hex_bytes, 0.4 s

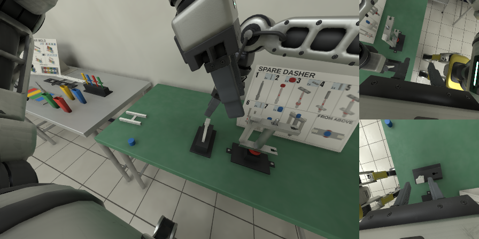R 101 241 315, -26 96 9, 38 2 93, 45. L 86 101 157, 47 86 -19, -37 0 -93, 48. Base. Head 24 43. Camera 456, 0 68 73, 100 0 0

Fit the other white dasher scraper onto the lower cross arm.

7AB7F592C80080080097A80080080080080080090C800800800800800
